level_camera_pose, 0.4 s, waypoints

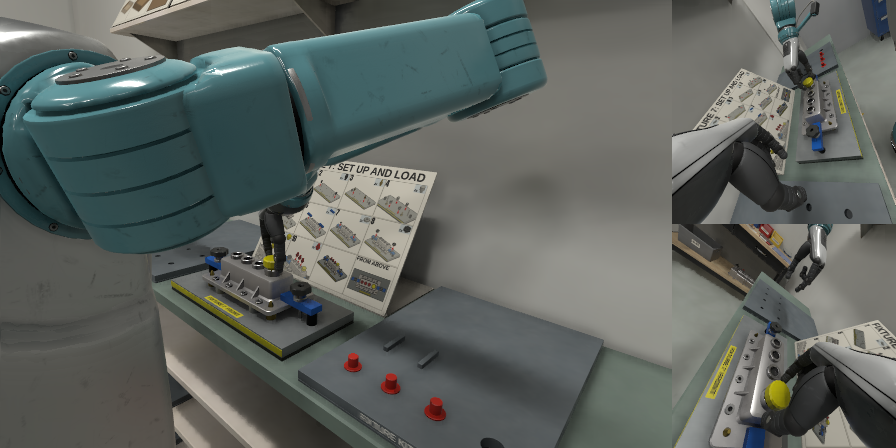R -104 243 661, 0 100 -1, -41 1 91, 31, tips 15 15 124, 15 78 125, 6 44 74. L -336 181 860, 0 100 0, -99 0 13, 30, tips 15 -16 124, 15 -78 125, 7 -44 74. Base. Camera 355, 1 25 97, 100 -4 0
R474561415500600499459501591031t500500500i500500500m500500500 L416545465500600500401500513030t500500500i500500500m500500500 B500500500

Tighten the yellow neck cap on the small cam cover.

R474560416500600500419500559031m499500499 L416545465500600500401500513029i499500500
